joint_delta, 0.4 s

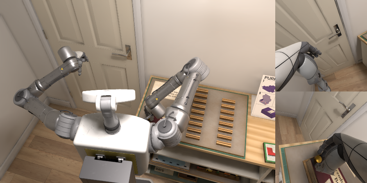R joints 92 40 -122 128 -163 54 -68, 449 -93 96, 0 0 -100, 85 52 0, 30, tips 15 27 134, 26 74 136, 7 74 135, -11 43 72. L joints 40 69 -18 131 60 -94 55, 585 338 397, 0 0 -100, -100 0 0, 104, tips 9 10 133, 25 -112 135, 7 -113 135, -11 -113 131. Torso joints 821. Base. Camera -467 -243 1523, 61 14 -78, 15 -99 -6

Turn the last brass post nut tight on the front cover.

R470514525493504504466488t501505500i499493500m500492500r500500499 L496499499501496503500500 T503 B500500500
